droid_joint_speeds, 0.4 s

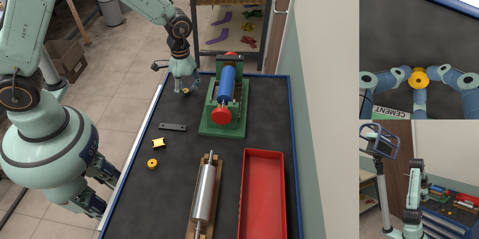R joints -20 28 107 -3 42 -47, 447 159 978, -1 -1 -100, 36 93 -1, 22, tips 0 -19 146, 15 10 146, -16 10 146. Torso joints 319. Base. Camera 542 -523 1572, -13 67 -74, 99 6 -12

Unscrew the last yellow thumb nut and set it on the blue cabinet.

[0.00, -0.04, -0.01, 0.00, 0.05, 0.00, 0.80, 0.000, -0.038, 0.012, 0.041, 0.024, 0.018, -0.042, 0.024, 0.016, 0.000, 0.000, 0.000, 0.000]
